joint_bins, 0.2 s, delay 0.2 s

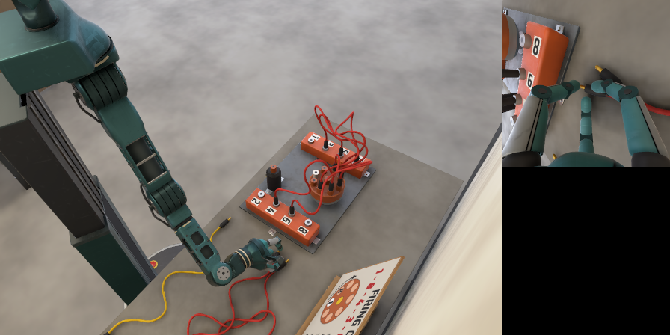R joints 74 22 36 82 -84 56, 379 -300 27, 63 15 -76, -73 -23 -65, 23, tips 0 -21 153, 16 9 152, -18 10 152. Torso joints 814. Base. Camera 149 -841 1180, 20 61 -77, 91 -40 -8

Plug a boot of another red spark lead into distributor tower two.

129 125 137 127 127 134 46 128 128 128 129 128 128 128 128 128 128 128 128 128
